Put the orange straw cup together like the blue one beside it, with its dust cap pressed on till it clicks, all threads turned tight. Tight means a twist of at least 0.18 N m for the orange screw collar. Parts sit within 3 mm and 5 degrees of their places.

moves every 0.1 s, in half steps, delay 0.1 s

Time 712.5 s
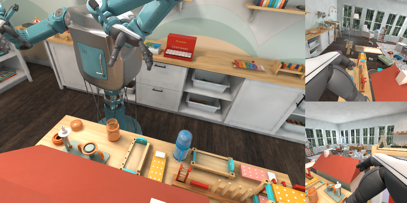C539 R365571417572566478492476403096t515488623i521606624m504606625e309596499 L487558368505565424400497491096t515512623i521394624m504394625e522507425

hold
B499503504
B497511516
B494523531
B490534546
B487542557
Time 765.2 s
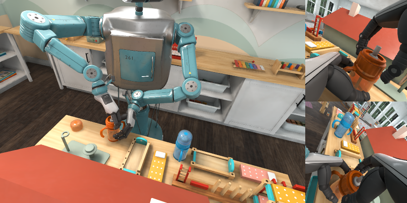C539 R464635380499600501567501426064t515507624i521586625m504586625e388551419 L464652378421541454450500586052t516489624i522423625m504421625e557612419

hold
hold
Rt500503500i500497500m500497500
Rt500505500i500494500m500495500
Rt500505500m500495500
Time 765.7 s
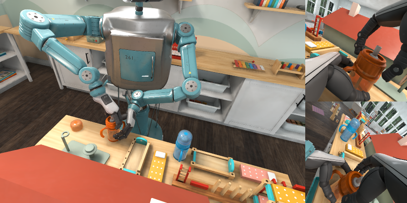C539 R464635379500600500573500432063t515507624i521586625m504586625e388550419 L464652378421541454450500586052t516489624i522423625m504421625e557611419

Rt500505500i500495500m500495500
Rt500499500i500500501m500495500
R500502500500504500500t500503500i500498500m500499500
R500502500500520500500t500509499i500495499m500498499
R499502503500542500500t501515499i500491499m500497499
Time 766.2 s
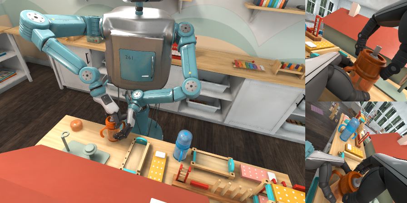C539 R464635379500600500571500430055t515510624i521581626m504581626e388551419 L464652378421541454450500587052t516489624i522423625m504421625e557611419

R500500500500570500500m500496499
R501500497500590500500t502514499i499490499m500494499
R501500497500600500500m500493499
R499500498500602500500e575518466
R499500498501602502500
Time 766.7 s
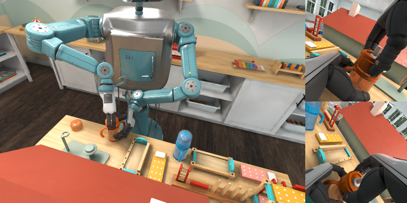C539 R464635379501600500507500400053t515513624i521580625m504581625e392560416 L464652378421541454450500587052t516489624i522423625m504421625e557611419

R499500498501602502500
R500500500501602502500
R498500501499602503500
R498500501501602502500e575518487
R498500501500602500500e575492491
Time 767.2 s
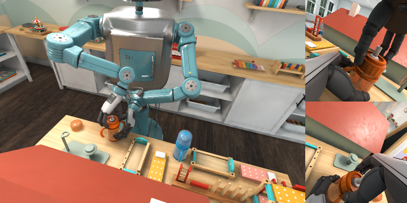C539 R464635378500600500424500435053t516513625i521580625m504581625e413566409 L464652379421541454450500587052t515489624i522423625m504421625e556611419

R498500501500602500500t499514498e574476496
R496498501501602502500e567478500
R498498501500600500500
R497498499500600500500e528544502
R496500501500602500500
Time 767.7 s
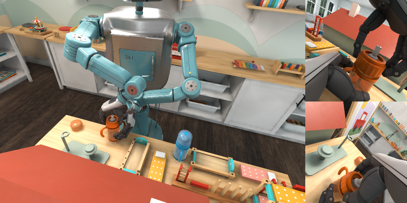C539 R464635378500600500402500522053t515512624i521579625m504580625e430564408 L464651378421541454450501587052t515489624i522423625m504421625e556611419

R496500501500600500500
R498498501500590500500
R498498501500576500500
R498498501500546500500
hold
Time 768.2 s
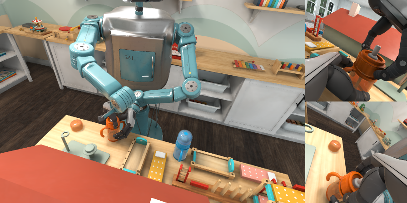C539 R463635379500600500448500585053t515512624i521579625m504580625e433573409 L464651378421541454450500587052t516489624i522423625m504421625e557611419

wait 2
Rt500507500i500496500m500498500
Rt499500500i500499500m500499500
R500498500500498500500t500499500i500501500m500501500
R500500500500492500500t500499500i500502500m500502500
R500500500500472500500t500499500i500503500m500503500
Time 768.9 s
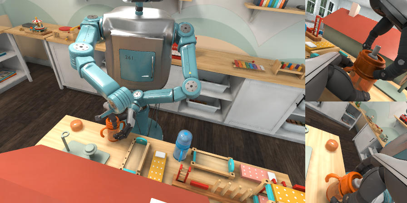C539 R463635379500600500450500586055t514510624i521580625m504581626e433573409 L464651378421541454450500586052t516489624i522423625m504421625e557611419

R502500499500446500500t500498500i500503500m500503500
R504500499500420500500t500496500i500505500m500504500
R504500499498402501500t500497500
R504500499498394501500t500499500e482452497
R502500499500394500500t500501500e482434497
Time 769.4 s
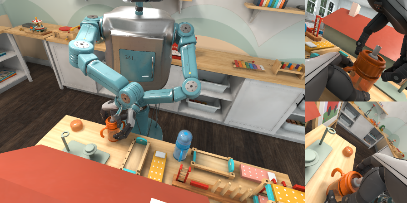C539 R464635378500600500412500547064t515506624i521585625m504585626e432570408 L464652378421541454450500586052t516489624i522423625m504421625e557611419

R501500502503394501500
R501500502503394501500
R501500502500394500500
R503500501499392498500
R503500503502392499500e425484509
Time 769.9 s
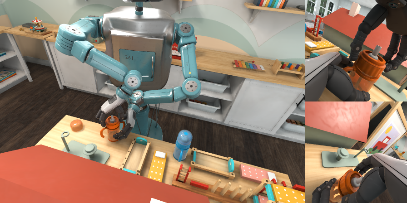C539 R464635378500600500412500453064t515507624i521586625m504586626e424556408 L464652378421541454450500587052t516489624i522423625m504421625e557611419

R501500504502394499500e412500513
R501502502500394500500
R501502502499392498500
R501500502499392498500
R501500502500396500500
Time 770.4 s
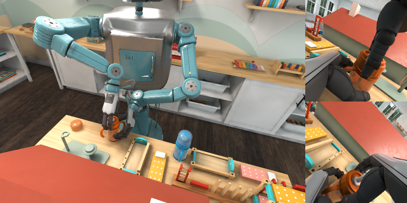C539 R464635379500600500491500400064t515507624i521586625m504586626e402553412 L464652378421541454450500587052t516489624i522423625m504421625e557611419

R500500500500404500500e444490528
R499500498500420500500e459498521
R499498496499452498500
R499500498
hold
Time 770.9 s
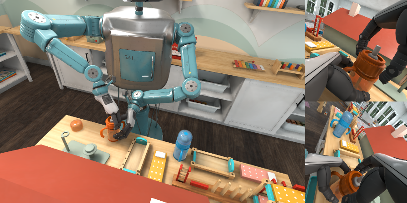C539 R464635379500600500562500422064t515507624i521586625m504586626e389550419 L464652378421541454450500587052t516489624i522423625m504421625e557611419

hold
Rt500503500i500497500m500497500
Rt500505500i500495500m500495500
Ri500495500
Rt500504500i500495500m500495500
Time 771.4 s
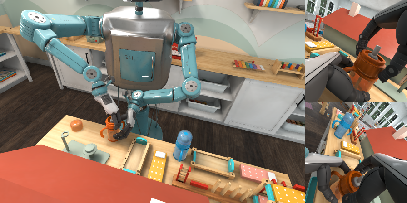C539 R464635379500600500563500422058t515510624i521583625m504583626e389550419 L464652378421541454450500587052t516489624i522423625m504421625e557611419

Rt500499500i500499500m500499500
R500500500500502500500t501508500i500495500m501498500
R500500500500520500500t501516498i500491499m501495499
R500500500500546500500t502523497i499487498m500493498
R500500500500576500500t502521497i499487498
R499500498500598500500t502522497i499485498m500490498e550526472
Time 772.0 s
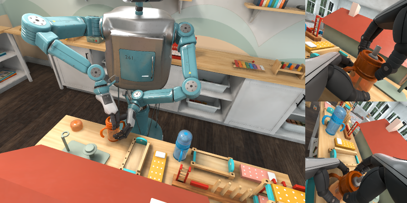C539 R464636379500600500544500410053t515513624i521581625m504581625e390553418 L464652379421541454450500587052t516489624i522423625m504421625e557611419

R499500498500608500500
R499500498501610502500
R499500498501610502500
R497500499501610502500
R498500501500610500500
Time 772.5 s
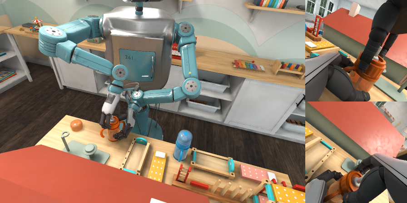C539 R464636378500600500450500413053t515512625i521580625m504580625e407561410 L464652378421541454450500587052t516489624i522423625m504421625e557611419

R498498501500610500500e574524489
R498500501501610502500e573504494
R498500501501608502500e573488498
R498498501500608500500 Li498519496m501511498
R498496501500610500500e537536503
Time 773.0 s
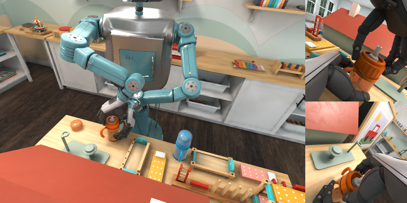C539 R464636378500600500400500495053t516512625i521580625m504580625e426564408 L464651378421541454450501587052t515489624i522423625m504421625e557611419

R496500501500610500500e525552505
R496500499500608500500
R496498501500598500500
R496498501500582500500
R498498501500550500500
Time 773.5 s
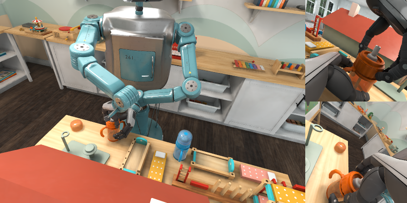C539 R463636379500600500438500578052t511512624i522579625m504580626e433574409 L464651379421541454450500587052t515489624i521423625m505421626e557611419

Rt509523496i499488498
Rt512523497
hold
Rt510518499i498492499m499493499
Rt503506500i499497500m500498500 Lt505469494
Rt499500500i500501500m500501500
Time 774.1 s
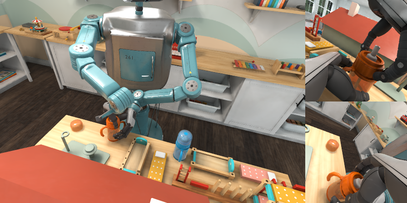C539 R463636379500600500449500586052t509512624i523578625m505581626e433575409 L464651379420541455451500587052t514489624i521423625m505420626e557611419

Rt499499500i500501500m500501500
Rt499499500i500502500m500502500
Rt500499500i500503500m500503500
R500496500t501496500i500507500m500506500
R500474500t504492500i499510500m500508500e494478495
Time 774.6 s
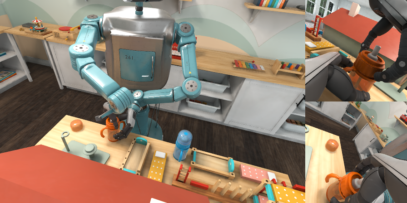C539 R463635379500600500450500586058t508509624i523580625m505583626e433574409 L464652378421541454450501587052t516489624i521422625m505421626e557611419

R498446501t506493500m500505500e489454493
R489424504498492501500t505497500e475434493
R478418509497484503500t503501500i499501500e466422498
R461448516493474504500m499500499e451426503
R452488519491466505500t501501500e447442506
